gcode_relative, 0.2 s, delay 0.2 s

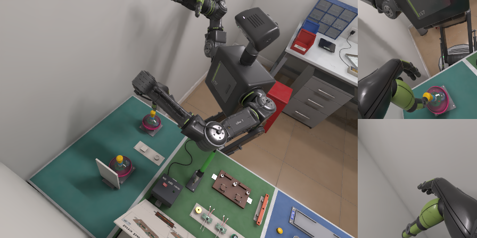R 341 -98 567, 71 70 5, 62 -66 43, 96, tips 15 -12 123, 21 106 124, 4 106 125, -13 107 122, -28 104 102. L 437 29 191, 0 0 -100, 79 61 0, 50, tips 16 -14 124, 24 -79 125, 6 -80 125, -10 -40 66, -21 -39 60. Base. Camera 682 552 856, -36 -50 -79, -91 36 19

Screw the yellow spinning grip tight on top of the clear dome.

T1 G91 G1 X-0.5 Y0.9 Z0.2
T2 G91 G1 X-34.8 Y15.7 Z8.6 A0.0 B0.0 C0.0 S50.3
